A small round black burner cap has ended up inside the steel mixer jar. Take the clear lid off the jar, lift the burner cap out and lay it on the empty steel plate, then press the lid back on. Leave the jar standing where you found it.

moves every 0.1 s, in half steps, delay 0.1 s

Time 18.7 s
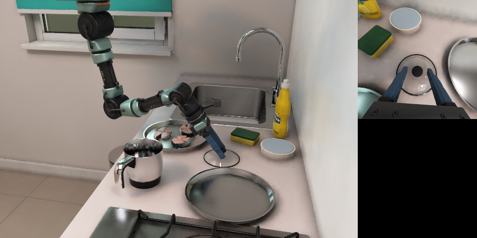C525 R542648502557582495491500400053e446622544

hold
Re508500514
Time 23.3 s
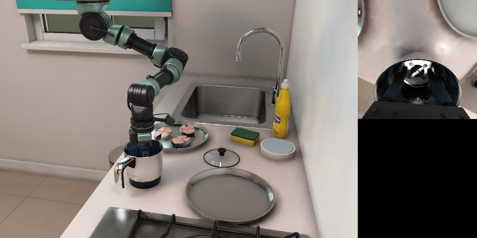C525 R479646469500600500523500403053e499579542

R500500500500500500460
R500500500500500500460
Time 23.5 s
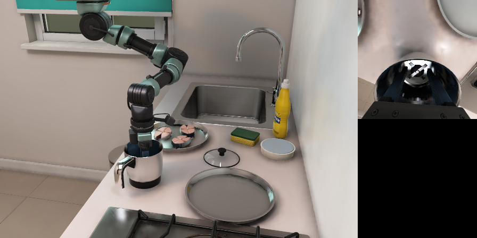C525 R479647469500600500523500403039e499579542

R500500500500500500490
R500496500500500500490
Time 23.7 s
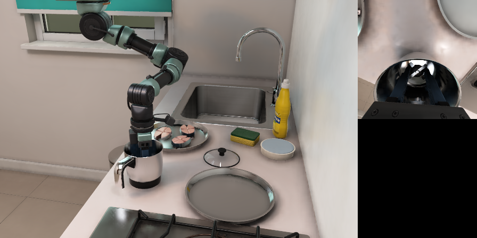C525 R479646469500600500523500403038e499579542

R500474500500500500490
R500448500
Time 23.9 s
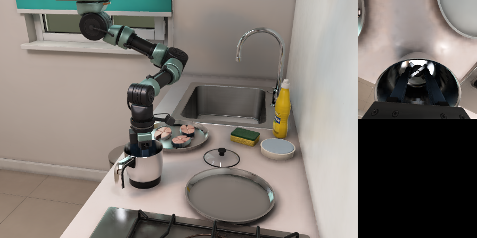C525 R479645469500600500523500403037e499578542

R500426500
R500412500
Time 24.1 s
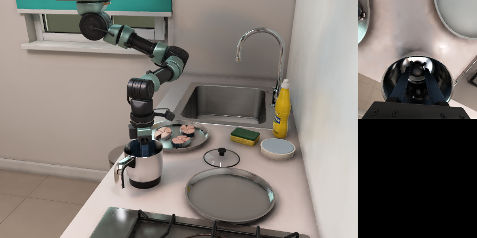C525 R479638469500600500523500403037e501575542

R500412500
R500422500e511460492
